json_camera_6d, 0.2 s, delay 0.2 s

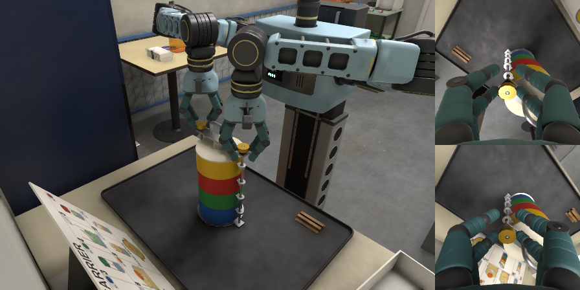R -40 -66 783, 0 84 54, 100 3 -4, 20, tips 19 -18 131, 19 18 131, -19 20 131, -19 -20 132. L 57 12 664, 1 84 54, -100 -2 5, 20, tips 19 18 131, 19 -18 131, -19 -19 131, -19 20 131. Base. Camera 629, 0 -84 -55
{"right": {"position": [-0.040, -0.066, 0.783], "rotation": [0.052, -0.543, 0.838, 0.999, 0.030, -0.043], "gripper": 0.020, "thumb": [0.019, -0.018, 0.131], "index": [0.019, 0.018, 0.131], "middle": [-0.019, 0.020, 0.131], "ring": [-0.019, -0.020, 0.132]}, "left": {"position": [0.057, 0.012, 0.664], "rotation": [-0.053, 0.544, -0.837, -0.999, -0.023, 0.048], "gripper": 0.020, "thumb": [0.019, 0.018, 0.131], "index": [0.019, -0.018, 0.131], "middle": [-0.019, -0.019, 0.131], "ring": [-0.019, 0.020, 0.131]}, "base": [0.000, 0.000, 0.000]}

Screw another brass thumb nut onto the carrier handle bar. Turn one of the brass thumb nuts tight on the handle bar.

{"right": {"position": [-0.050, -0.065, 0.781], "rotation": [-0.497, -0.471, 0.729, 0.868, -0.271, 0.417], "gripper": 0.033, "thumb": [0.019, -0.025, 0.131], "index": [0.019, 0.025, 0.131], "middle": [-0.019, 0.024, 0.130], "ring": [-0.019, -0.024, 0.130]}, "left": {"position": [0.067, 0.011, 0.667], "rotation": [0.497, 0.471, -0.729, -0.868, 0.275, -0.414], "gripper": 0.033, "thumb": [0.019, 0.024, 0.131], "index": [0.019, -0.025, 0.131], "middle": [-0.019, -0.024, 0.130], "ring": [-0.019, 0.023, 0.130]}, "base": [0.000, 0.000, 0.000]}
